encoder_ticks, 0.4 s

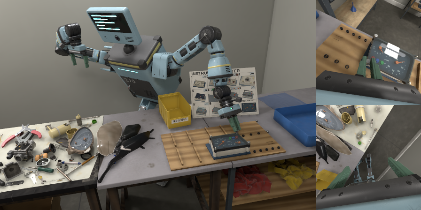R joints 149 40 -71 108 -57 115 -100, 393 -179 376, 0 0 -100, 0 -100 0, 110. L joints 44 135 -85 119 -15 -20 -16, 187 743 89, 33 57 -75, 87 -50 0, 13. Torso joints 327. Base. Camera 1243 1065 792, -70 -55 -46, -59 81 -7
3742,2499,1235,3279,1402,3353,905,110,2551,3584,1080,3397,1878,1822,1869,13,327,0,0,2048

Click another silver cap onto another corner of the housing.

3742,2499,1235,3280,1402,3353,904,110,2552,3579,1078,3396,1877,1818,1869,0,327,0,0,2048
